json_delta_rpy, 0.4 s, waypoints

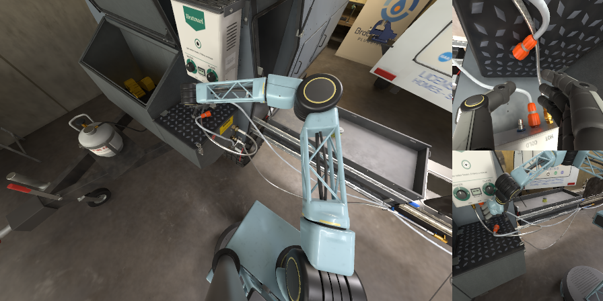R 487 774 1226, 60 33 -73, -27 94 20, 46, tips 0 -36 176, 30 34 178, 0 34 178, -30 34 178. Base. Camera -7 245 1853, 41 31 -86, 61 -80 0

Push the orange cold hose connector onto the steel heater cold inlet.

{"arm": {"position": {"x": -16.4, "y": -1.7, "z": -16.7}, "rotation": {"roll": 3.6, "pitch": 23.1, "yaw": -11.3}, "thumb": {"thumb_x": 0.0, "thumb_y": 0.1, "thumb_z": 0.1}, "index": {"index_x": 0.0, "index_y": 0.2, "index_z": -0.1}, "middle": {"middle_x": 0.0, "middle_y": -0.1, "middle_z": 0.1}, "ring": {"ring_x": 0.0, "ring_y": 0.2, "ring_z": -0.1}}}
